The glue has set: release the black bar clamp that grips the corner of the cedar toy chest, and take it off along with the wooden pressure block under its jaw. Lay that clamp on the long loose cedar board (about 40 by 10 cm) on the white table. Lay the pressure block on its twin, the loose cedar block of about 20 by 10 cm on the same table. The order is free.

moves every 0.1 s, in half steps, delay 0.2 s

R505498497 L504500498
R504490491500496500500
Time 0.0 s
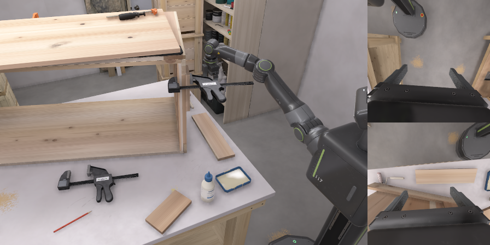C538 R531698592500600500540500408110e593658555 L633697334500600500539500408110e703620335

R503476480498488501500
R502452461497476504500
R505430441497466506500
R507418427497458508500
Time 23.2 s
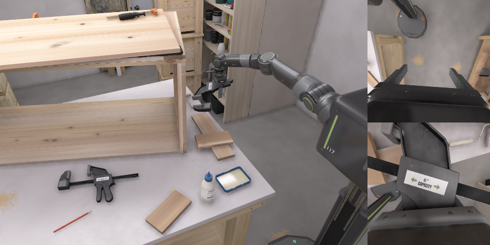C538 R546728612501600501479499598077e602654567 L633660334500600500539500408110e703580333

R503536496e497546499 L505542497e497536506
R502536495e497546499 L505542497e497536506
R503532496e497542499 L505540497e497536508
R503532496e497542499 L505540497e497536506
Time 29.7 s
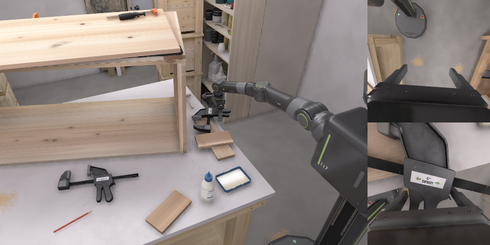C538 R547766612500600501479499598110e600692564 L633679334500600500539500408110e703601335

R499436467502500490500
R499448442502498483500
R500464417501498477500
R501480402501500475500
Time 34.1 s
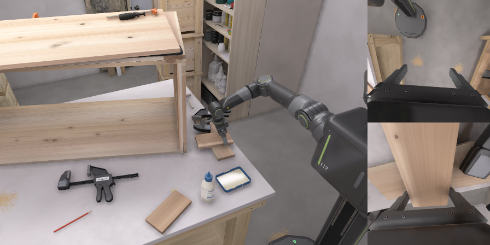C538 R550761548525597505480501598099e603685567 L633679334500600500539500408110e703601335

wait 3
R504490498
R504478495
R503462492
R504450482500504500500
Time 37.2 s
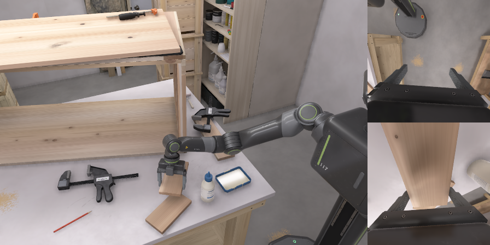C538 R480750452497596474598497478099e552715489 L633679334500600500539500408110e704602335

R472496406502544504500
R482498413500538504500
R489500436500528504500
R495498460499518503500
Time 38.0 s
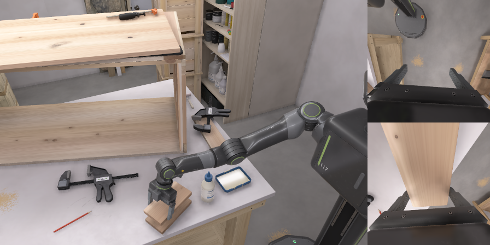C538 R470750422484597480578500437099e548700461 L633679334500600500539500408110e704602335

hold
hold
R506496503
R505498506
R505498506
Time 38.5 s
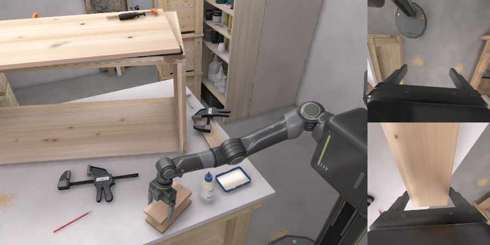C538 R470750422484597480578500437099e548700461 L633679334500600500539500408110e704602335

hold
hold
R504504503
R504512503
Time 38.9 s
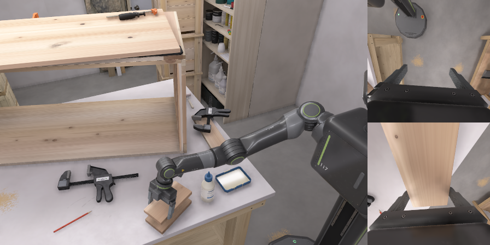C538 R470750423484597480578500437099e548701461 L633679334500600500539500408110e704602335

R503522501
R501532502
R502530504
R504526503
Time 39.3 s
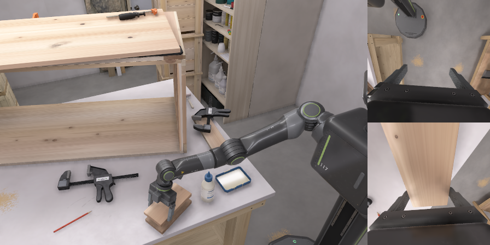C538 R470754423484597480578500437099e548700461 L633679334500600500539500408110e704602335

R505520502
R506514503
R509508504
R508504503500500500511e498472488
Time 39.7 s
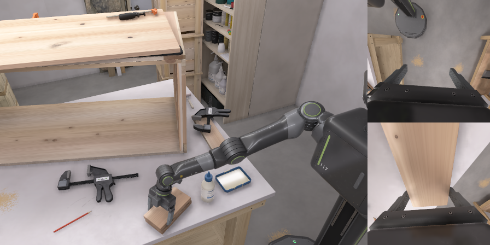C538 R469761423484597480578500437099e547697458 L633679334500600500539500408110e704602335

Re499476489
R509500504500500500500
hold
hold
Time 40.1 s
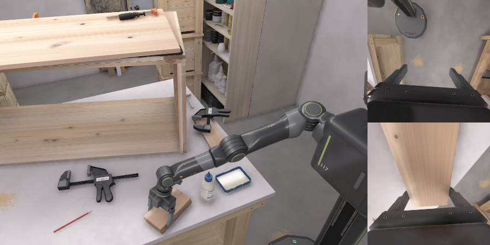C538 R469762422484597480578500438099e546691456 L633679334500600500539500408110e704602335

hold
hold
hold
hold
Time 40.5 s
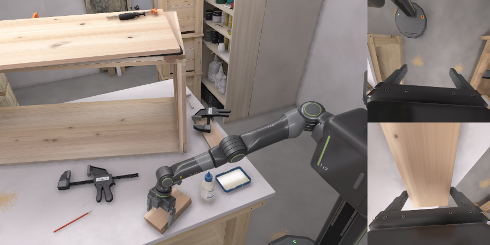C538 R469762423484597480578500438110e546692456 L633679334500600500539500408110e704602335

R508490503e503516505
R508478503
R507462505
R510450511499498498500
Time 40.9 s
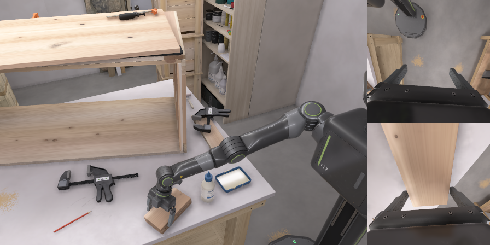C538 R469761422484597480578500437110e547693457 L633679334500600500539500408110e704602335

R519452528498496492500
R529460548497494486500
R542474573495488482500
R549484594492484480500
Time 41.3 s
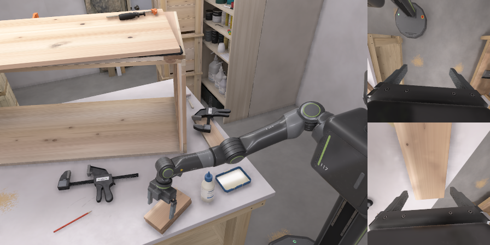C538 R472751426488597479579496439110e547700462 L633679334500600500539500408110e704602335

R552490606492480484500
R553490608493478490500
R556492608494478497500
R557494606496476500500
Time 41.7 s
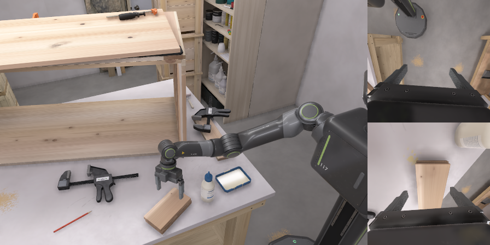C538 R482748446503596474585484450110e548709479 L633679334500600500539500408110e704602335

R562498603499476503500
R563500600503476505500
R567502598506476508500
R568504598509476509500
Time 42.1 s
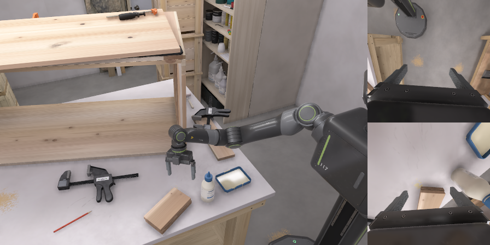C538 R494747469506596473593484466110e555718502 L633679334500600500539500408110e704602335

R571506598512476505500
R571506598513478504460
R567506600515480503460
R564506602519482502460
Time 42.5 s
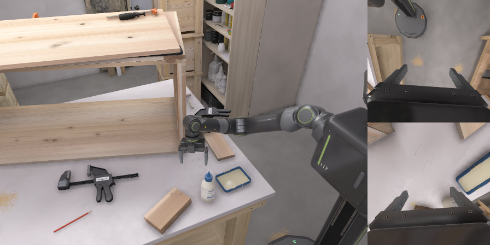C538 R509748491505598482598492483110e568720525 L633679334500600500539500408110e704602335

R557504606521484501500
R550500609522488500460
R543496613524492499460
R535494615524494499471
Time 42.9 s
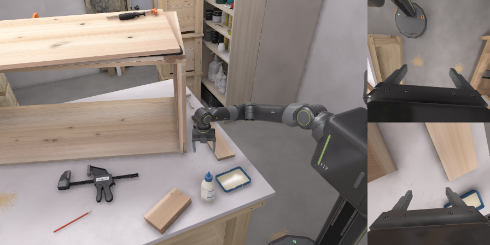C538 R521750511505600495600495494087e582712546 L633679334500600500539500408110e703601335

R525492618521496498500
R519488619520500499500
R512486620520504499500
R507484618518506500500
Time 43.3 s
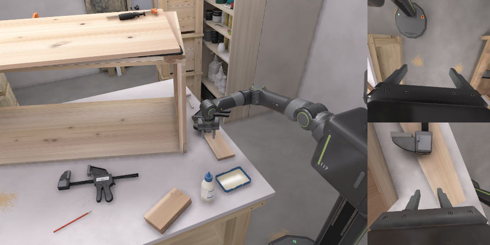C538 R529749540506599514600494498044e592696560 L633679334500600500539500408110e703601335

R504484617514508502500
R504486617511512503500
R506488612510514506500
R509490601507514505500
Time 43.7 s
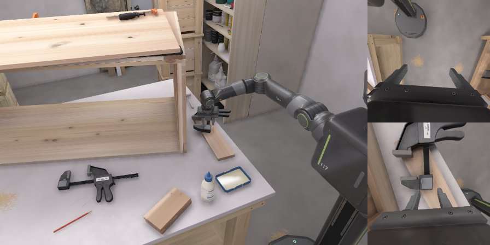C538 R529746567507597525600495492044e596681565 L633679334500600500539500408110e703601335

R510492576505510504500
R507494548503508505500
R505496522
hold
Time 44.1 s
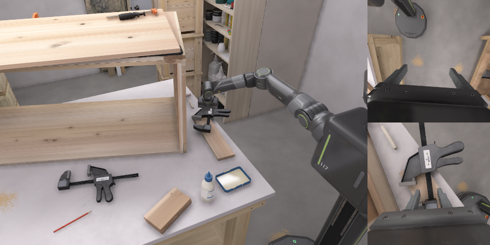C538 R531745587506596528599499483044e598674566 L633679335500600500539500408110e703601335

hold
hold
hold
R503498496
R502498495
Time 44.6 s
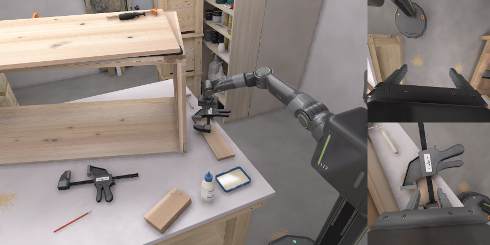C538 R531745589505596529598500482044e598674566 L633679334500600500539500408110e703601335

hold
hold
hold
R506502499504498498492
R506510499508498498500
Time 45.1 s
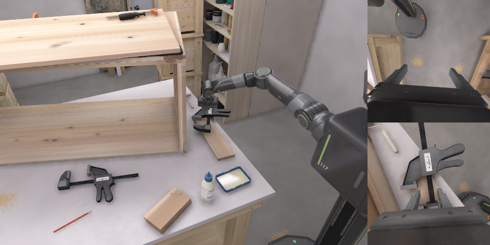C538 R530745588505596529598500482044e598674566 L633679334500600500539500408110e703601335

R506522499512496498500
R507528501517494498500
R507530501520494499500
R506530503520494499500
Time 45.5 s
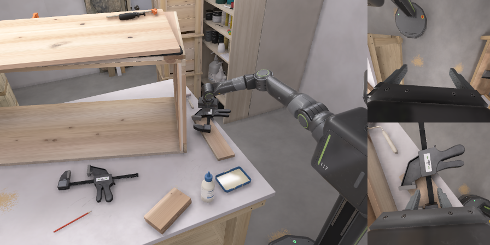C538 R531748588506594534599500483044e599678566 L633679334500600500539500408110e703601335

R505526504512496498500
R505522506
R505520509
R506518511
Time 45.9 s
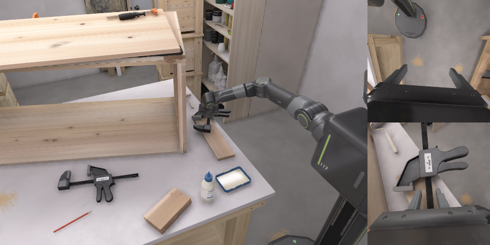C538 R532755589506589546599500488036e600688565 L633679334500600500539500408110e703601335

R505516509
R505514509
R503510505
R504506503
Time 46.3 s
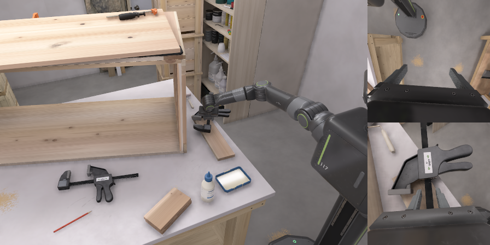C538 R532759591506589546599500488036e600692564 L633679334500600500539500408110e703601335

hold
R503498501
R503498501503500501464
hold
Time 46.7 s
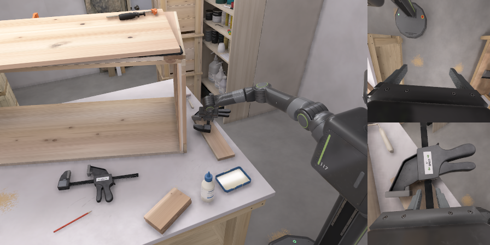C538 R532761592506589546599500488036e600694564 L633679334500600500539500408110e703601335

R504496498500500500500
hold
hold
hold
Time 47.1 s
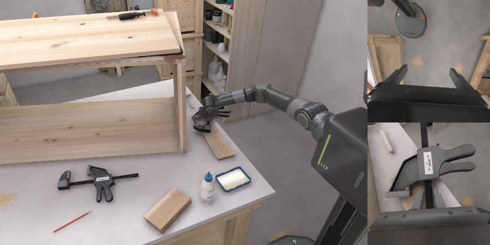C538 R532761592506588547599500487019e600695564 L633679334500600500539500408110e703601335

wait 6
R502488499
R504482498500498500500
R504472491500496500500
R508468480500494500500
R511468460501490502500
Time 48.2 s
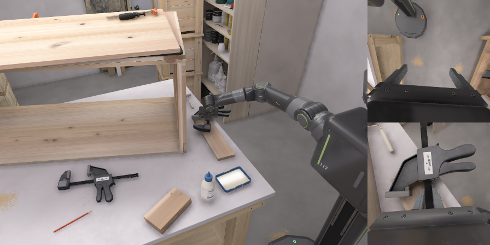C538 R532760592506588546599500488019e600693564 L633679335500600500539500408110e703602335

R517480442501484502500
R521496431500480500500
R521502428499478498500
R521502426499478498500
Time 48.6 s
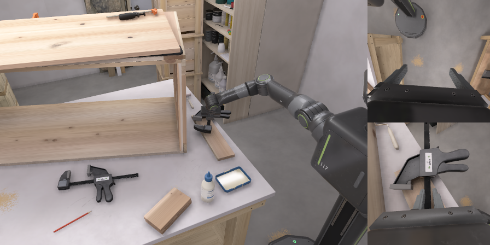C538 R534755584501588547600500496019e602683567 L633679334500600500539500408110e703602334

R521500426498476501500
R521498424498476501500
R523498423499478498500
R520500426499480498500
